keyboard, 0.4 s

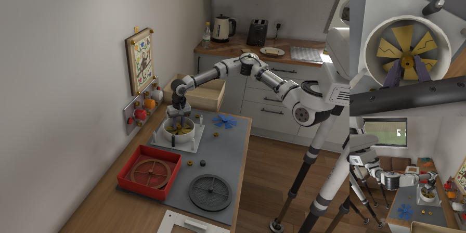R 19 725 967, 0 100 0, -95 0 -32, 30. Base. Camera 798, 0 57 82, 100 0 0

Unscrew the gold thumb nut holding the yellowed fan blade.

> e48
